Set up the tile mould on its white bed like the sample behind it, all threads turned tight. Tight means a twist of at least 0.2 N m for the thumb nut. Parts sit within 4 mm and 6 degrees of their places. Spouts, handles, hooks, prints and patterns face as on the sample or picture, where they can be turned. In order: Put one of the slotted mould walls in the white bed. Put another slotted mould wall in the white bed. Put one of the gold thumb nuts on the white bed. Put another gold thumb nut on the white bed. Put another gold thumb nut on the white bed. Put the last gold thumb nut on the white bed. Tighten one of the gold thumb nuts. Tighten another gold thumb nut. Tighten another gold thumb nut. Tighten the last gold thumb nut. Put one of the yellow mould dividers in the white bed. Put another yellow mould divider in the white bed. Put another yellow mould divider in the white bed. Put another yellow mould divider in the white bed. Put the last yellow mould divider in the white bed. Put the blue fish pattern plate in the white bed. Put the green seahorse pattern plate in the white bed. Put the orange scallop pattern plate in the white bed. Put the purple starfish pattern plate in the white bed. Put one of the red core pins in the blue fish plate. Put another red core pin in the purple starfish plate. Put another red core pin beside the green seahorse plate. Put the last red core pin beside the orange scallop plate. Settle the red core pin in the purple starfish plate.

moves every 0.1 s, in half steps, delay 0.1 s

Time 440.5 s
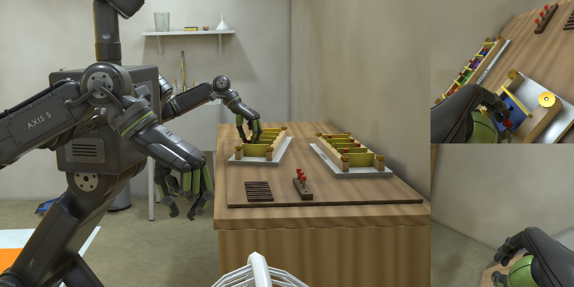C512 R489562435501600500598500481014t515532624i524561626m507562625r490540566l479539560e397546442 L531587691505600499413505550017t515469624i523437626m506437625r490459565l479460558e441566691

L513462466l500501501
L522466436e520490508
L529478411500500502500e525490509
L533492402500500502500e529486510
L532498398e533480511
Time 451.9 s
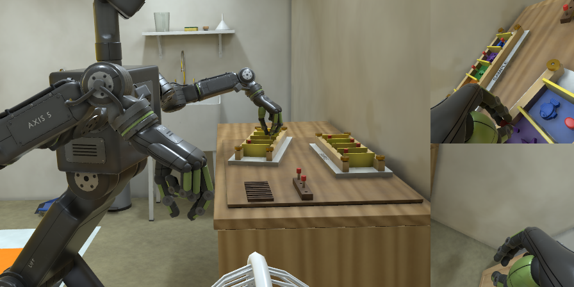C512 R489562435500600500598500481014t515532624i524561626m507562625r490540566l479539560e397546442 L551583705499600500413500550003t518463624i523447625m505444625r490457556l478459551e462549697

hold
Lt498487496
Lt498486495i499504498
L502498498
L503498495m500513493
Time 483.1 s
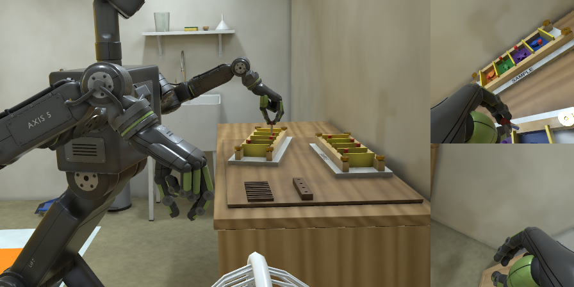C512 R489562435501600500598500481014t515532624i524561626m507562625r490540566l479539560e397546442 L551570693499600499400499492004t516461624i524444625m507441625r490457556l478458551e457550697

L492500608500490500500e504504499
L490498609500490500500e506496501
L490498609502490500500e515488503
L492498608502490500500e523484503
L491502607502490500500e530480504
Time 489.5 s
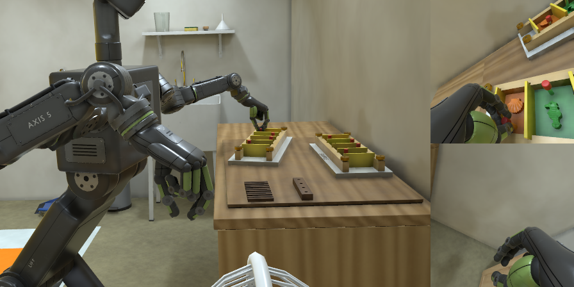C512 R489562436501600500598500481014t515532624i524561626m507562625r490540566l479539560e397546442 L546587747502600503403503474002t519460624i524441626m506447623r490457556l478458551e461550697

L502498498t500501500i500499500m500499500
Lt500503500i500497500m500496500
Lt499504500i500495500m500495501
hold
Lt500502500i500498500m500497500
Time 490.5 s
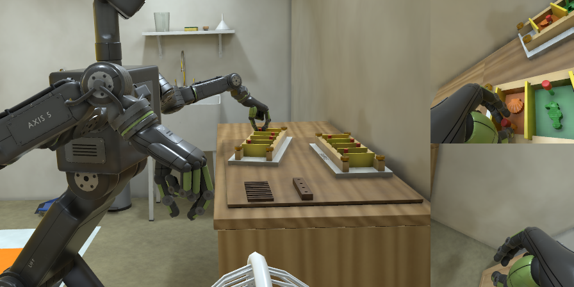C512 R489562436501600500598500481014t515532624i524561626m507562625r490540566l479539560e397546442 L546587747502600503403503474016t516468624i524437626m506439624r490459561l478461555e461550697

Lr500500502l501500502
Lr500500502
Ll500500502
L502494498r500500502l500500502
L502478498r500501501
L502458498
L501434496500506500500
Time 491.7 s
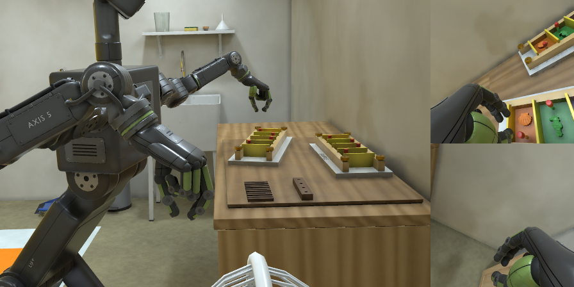C512 R489562436500600500598500481014t515532624i524561626m507562625r490540566l479539560e397546442 L547564742503600503401503484016t515469624i524437626m506438625r490460566l478461559e464544698

L507484394498520502500
L506496392498520502500
L508500390498520500500
L508502388498522500500e491514498
L508502388498522502500e500510498
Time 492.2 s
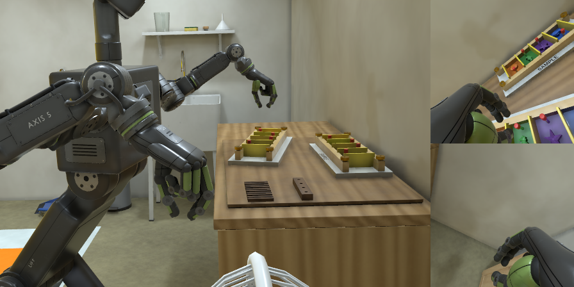C512 R489562435500600500598500481014t515532624i524561626m507562625r490540566l479539560e397546442 L548559715502600503400502502016t515469624i524437626m506438625r490460566l478461559e460547698

L508502390497520503500e502502500
L508500390496520501500e506496501
L508498390498520500500e510496500
L508500390498518502500
L508498392498518500500
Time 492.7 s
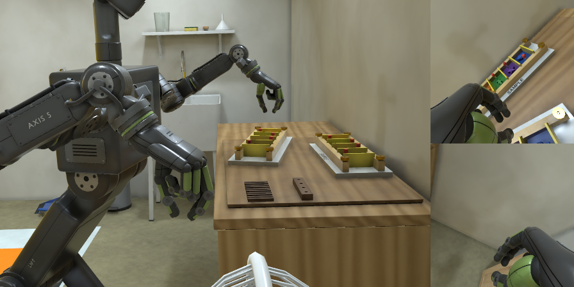C512 R489562435501600500598500481014t515532624i524561626m507562625r490540566l479539560e397546442 L550560685501600502402501521016t515469624i524437626m506438625r490460566l478461559e461548698

L507502396498516500500
L506502406500514500500
L505508429500510502500
L504510454498506500500
L501508479
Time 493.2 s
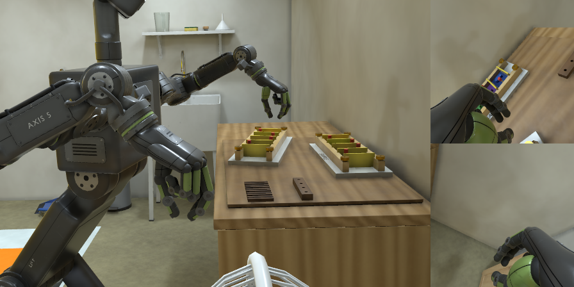C512 R489562435500600500598500481014t515532624i524561626m507562625r490540566l479539560e397546442 L552560659500600502406500534016t515469624i524437626m506438625r490460566l478461559e467542698

hold
hold
hold
hold
hold
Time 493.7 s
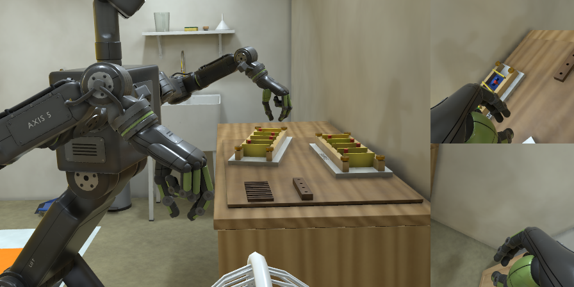C512 R489562435500600500598500481014t515532624i524561626m507562625r490540566l479539560e397546442 L552562656500600501406500535016t515469624i524437626m506438625r490460566l478461559e467542698

hold
hold
L500500502
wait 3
L501486514500498500500t500507501i500494500m500493500e502506500
L499476533500496500500e503510497
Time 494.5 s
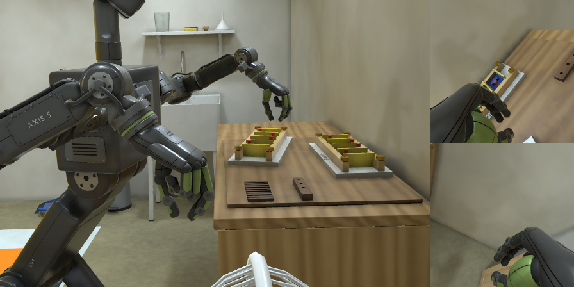C512 R489562435500600500598500481014t515532624i524561626m507562625r490540566l479539560e397546442 L552562657500600501406500535017t515469624i524437626m506438625r490460566l478461559e467542698

L500480562500492500500t500506500
L501490586500488500500
L498496601500484502500
L499498603500482502500
L499500605502482500500e492510500
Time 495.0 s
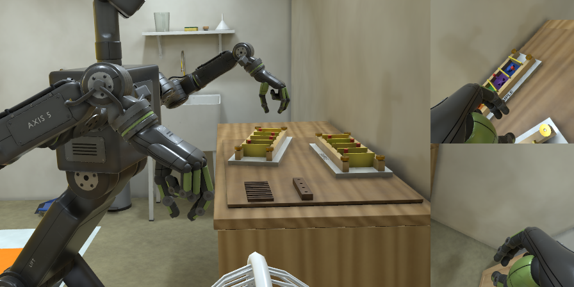C512 R489562435500600500598500481014t515532624i524561626m507562625r490540566l479539560e397545442 L552558677500600500403500524030t515476624i524431626m506431625r490460566l478461559e464545698

L500504602502482500500e494512499
L501522594502482500500e492508500
L500544580502482500500e484510500
L500570555500484500500e477520497
L501580533500486500500e472522496
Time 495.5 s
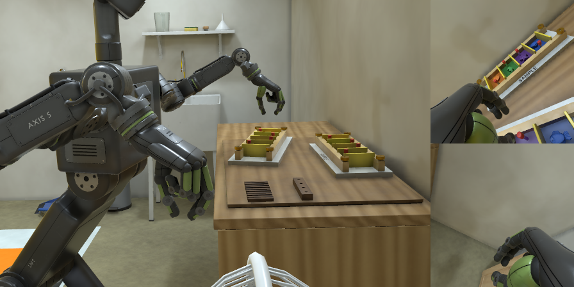C512 R489562435501600500598500481014t515532624i524561626m507562625r490540566l479539560e397546442 L551565702500600501400500508030t515476624i524431626m506431625r490460566l478461559e461548698

L501566514502490500500e477516497
L499544504502494500500e483512498
L500528498500496500500e491508498
L502518498
L502508498
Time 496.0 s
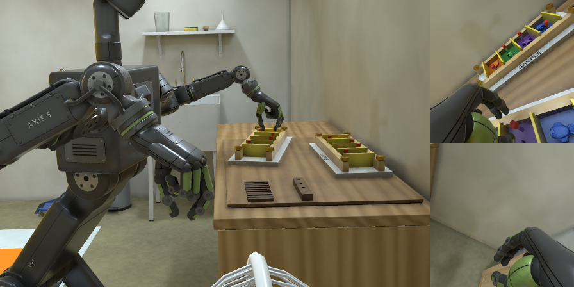C512 R489562435501600500598500481014t515532624i524561626m507562625r490540566l479539560e397546442 L551579706499600501400499501030t515476624i524431626m506431625r490460566l478461559e456552697

hold
hold
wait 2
L502510500502498500500
L504522499
L504526499500498500500
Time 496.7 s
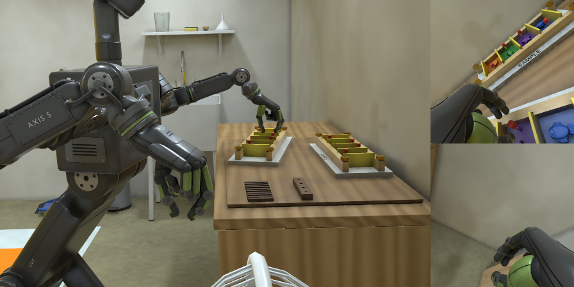C512 R489562435501600500598500481014t515532624i524561626m507562625r490540566l479539560e397546442 L552582706500600502400500500030t515476624i524431626m506431625r490460566l478461559e455552697

L502522500
L500518500
L500516500
hold
hold
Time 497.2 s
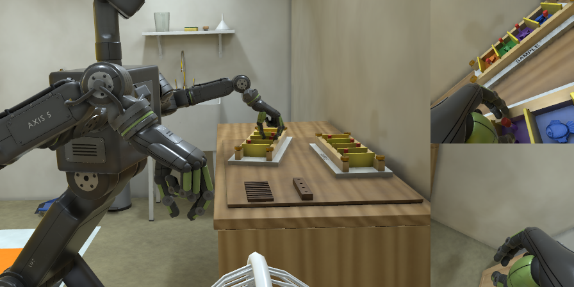C512 R489562435501600500598500481014t515532624i524561626m507562625r490540566l479539560e397546442 L552587706499600501400499500030t515476624i524431626m506431625r490460566l478461559e454553697

hold
Lt500497500i500503500m500502500
Lt500493499i500505499m500504499r500499498l501499498
L500500498t500498500i500502500m500501500r500499500l501500500
Lt500494499i500503499m500503499r500500499l500500499
Lt500501500i500501500m500501500r500500501l500500501
Lt500496499i500503499m500503499r500500499l500500499
Lt500500501i500501501m500502501r500500501l500500501
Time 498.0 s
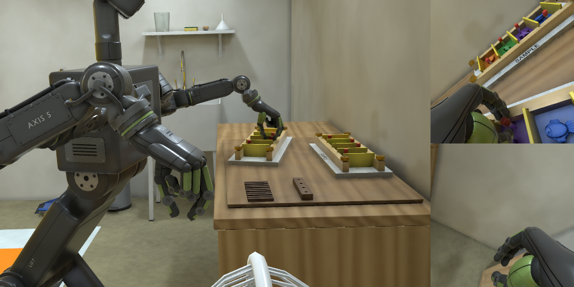C512 R489562435501600500598500481014t515532624i524561626m507562625r490540566l479539560e397546442 L552588706500600501400500500019t515470623i524437625m506435624r490459565l479461559e454553697

Lt500498500i500501500m500501500
Lt500496499i499502499m500502499r500500498l500500498
Lt500501500i500500499m500501500r500500501l501500500
L500498498t500501500i500501500r500500501
Lt500497500i500502500m500501500r500500499l501500500
Lt500501500i500498500m500499500r500500501l500500501
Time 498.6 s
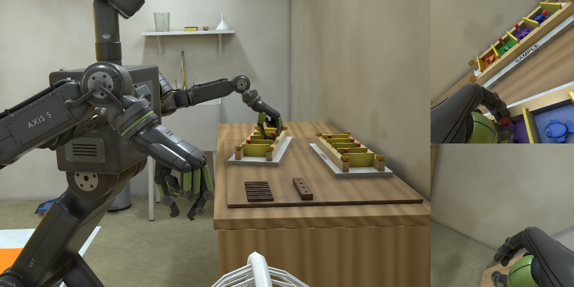C512 R489562435501600500598500481014t515532624i524561626m507562625r490540566l479539560e397546442 L551588706500600501400500500017t515469624i524438625m506437625r490460566l479461559e454553697

L500498500t500496499i499500500m500502499r500500499l500500499
Lt500501500i500499500m500500501r500500501l500500501
Lt500496500i500502500m500502500r500500499l500500499
Lt500496500i500503500m500502500r500500497l500500497
Lt500496499m500502499l501500497
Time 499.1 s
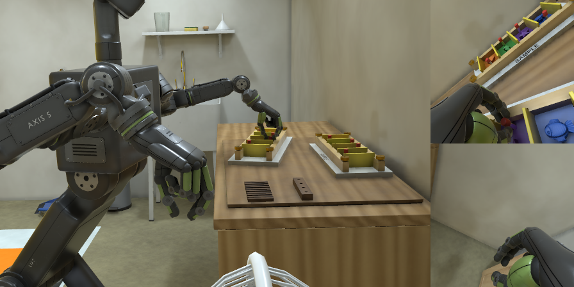C512 R489562435501600500598500481014t515532624i524561626m507562625r490540566l479539560e397546442 L551587706500600501400500500012t515466623i523438625m506438625r490460565l479461559e454553697

Lt500502500i500499500m500501500r500500502l500500502
Lt500498500i500501500m500502500r500500501l500500502
Lr500499498l500499499
Li500501500r500500497
Lt500497499i500501499m500503499r500500497
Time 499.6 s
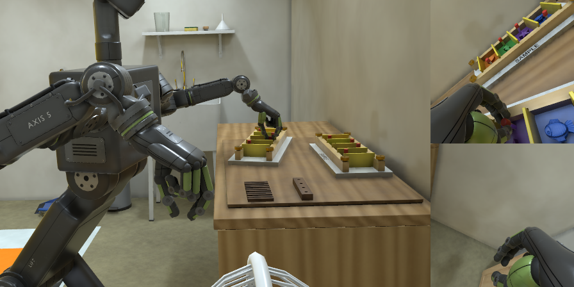C512 R489562435501600500598500481014t515532624i524561626m507562625r490540566l479539560e397546442 L551587706500600501400500500009t515463623i523440625m506440625r490459563l479460557e454553697

Lt500498500i500501500r500499497l500500498
Lt500499500m500502500r500499498
Lm500501500
Lt500500499r500500501l501500501
Lt500501500i500499500r500500502
Lm500500499l500500502
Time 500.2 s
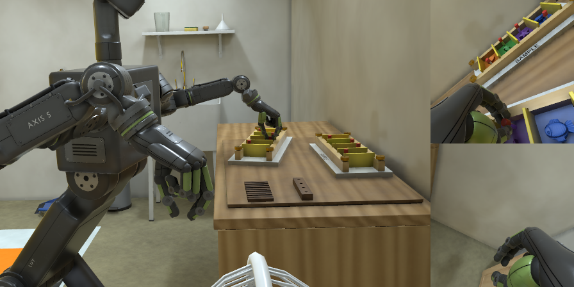C512 R489562435501600500598500481014t515532624i524561626m507562625r490540566l479539560e397546442 L551587706500600501400500500008t515464624i523440625m506441625r490459560l479460555e454553697

Lr500500502
Ll500500502
Lt500501500m500500501r500501502
Lt500502500i500499500m500498501
Lt500504500i500498500m500496500r500500502l500500501
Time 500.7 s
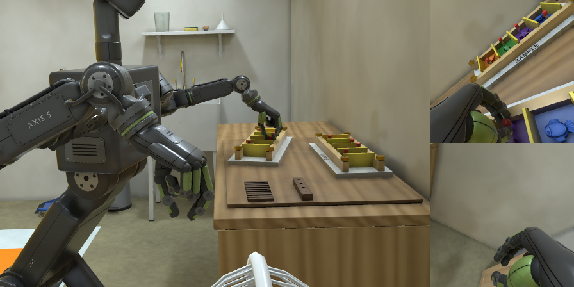C512 R489562435501600500598500481014t515532624i524561626m507562625r490540566l479539560e397546442 L551587706500600501400500500011t515465624i523439625m506441625r490459563l479460558e454553697

Lm500496500r500500502l500500501
Lt500503500
Ll500501501
Lt500504500i500496500m500497500
hold
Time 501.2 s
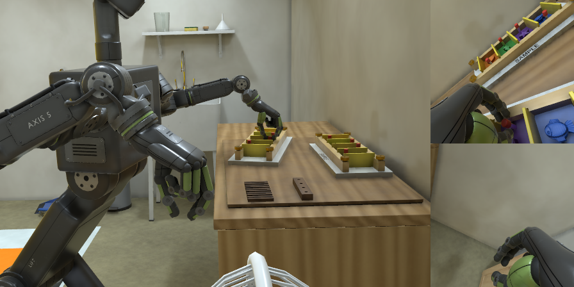C512 R489562435501600500598500481014t515532624i524561626m507562625r490540566l479539560e397546442 L551587706500600501400500500018t515470624i523437625m506437625r490460566l478461559e454553697

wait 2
Lt500502500i500498500m500498500
hold
L500490498t500503500i500498500m500497500
L500472498
L502460500e511496502
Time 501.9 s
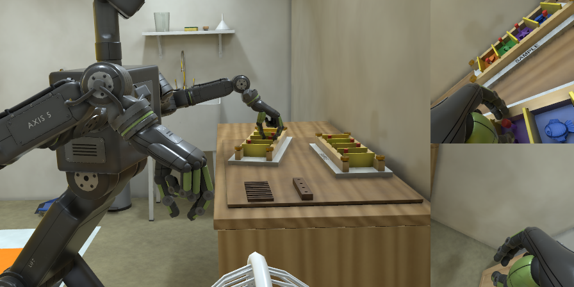C512 R489562435500600500598500481014t515532624i524561626m507562625r490540566l479539560e397546442 L551586706500600501400500500028t515475624i523432625m506432625r490460566l478461559e454552697

L502458500e513498501
L502468500
hold
hold
hold
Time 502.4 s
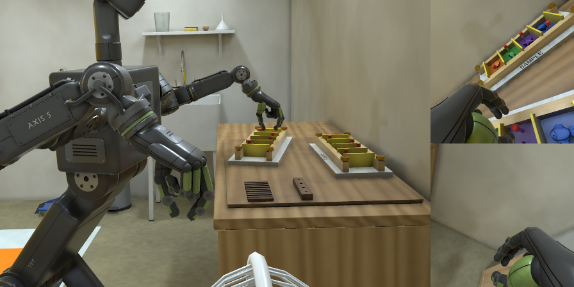C512 R489562435501600500598500481014t515532624i524561626m507562625r490540566l479539560e397546442 L552579706500600501400500500030t515476624i523431625m506431625r490460566l478461559e456552697

hold
L500482498t500507500i500493500m500493500
L498464498i500492500m500492500
L496440499t500507500
L487426499
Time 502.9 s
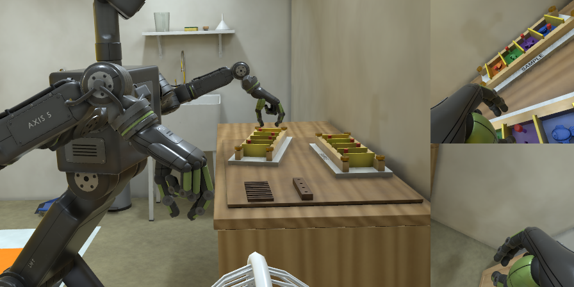C512 R489562435501600500598500481014t515532624i524561626m507562625r490540566l479539560e397546442 L551574706500600501400500500042t515481624i523425625m506424625r490460566l478461559e456551697

L465422500e502500500
L442430499e491510498
L420456500e468522495
L406482501e450538489
L406496501e446540486
